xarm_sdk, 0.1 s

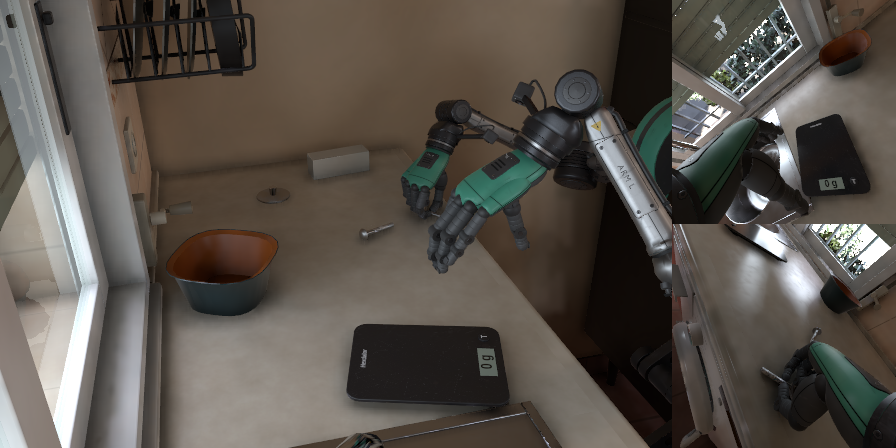R 479 -419 895, -1 0 -100, 81 58 0, 0, tips 18 36 106, 19 55 107, 7 44 70, -10 40 62, -21 39 56. L 584 74 1112, 0 0 -100, -100 0 0, 96, tips 15 12 123, 21 -106 124, 4 -106 125, -13 -107 122, -28 -104 102. Camera 902 776 1557, -16 -87 -47, -98 21 -5
right.set_servo_cartesian([479.2, -418.9, 895.2, -179.8, -0.4, 125.7])
right.set_gripper_position(0)
right.move_thumb(17.6, 36.5, 105.5)
right.move_index(19.3, 54.8, 106.8)
right.move_middle(6.6, 43.8, 70.2)
right.move_ring(-9.8, 40.0, 62.1)
right.move_little(-21.2, 38.9, 56.4)
left.set_servo_cartesian([584.2, 74.2, 1111.7, 180.0, 0.0, -89.9])
left.set_gripper_position(850)
left.move_thumb(15.1, 12.0, 123.1)
left.move_index(21.1, -105.7, 124.2)
left.move_middle(4.0, -106.2, 125.3)
left.move_ring(-12.5, -106.9, 121.5)
left.move_little(-28.1, -104.4, 102.2)

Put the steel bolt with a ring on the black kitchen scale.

right.set_servo_cartesian([479.6, -418.5, 904.8, -179.8, -0.4, 125.7])
right.set_gripper_position(1)
right.move_thumb(18.0, 38.7, 104.6)
right.move_index(19.7, 52.1, 105.7)
right.move_middle(6.6, 43.7, 68.9)
right.move_ring(-9.8, 41.0, 61.0)
right.move_little(-21.0, 39.4, 55.6)
left.set_servo_cartesian([584.5, 74.2, 1111.6, 180.0, 0.0, -89.9])
